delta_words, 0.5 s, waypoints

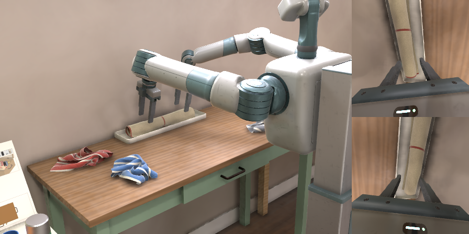R 1 671 1994, -17 97 20, -60 -26 75, 66. L -170 671 1854, -16 97 20, 61 26 -75, 66. Base. Camera 1622, -1 34 94, 100 4 0

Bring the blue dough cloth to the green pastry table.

R right 9 up 6 near 4 tipnear 1 cw 2 close 3 L left 3 up 10 near 14 ccw 4 tipright 1 open 5 B500500500
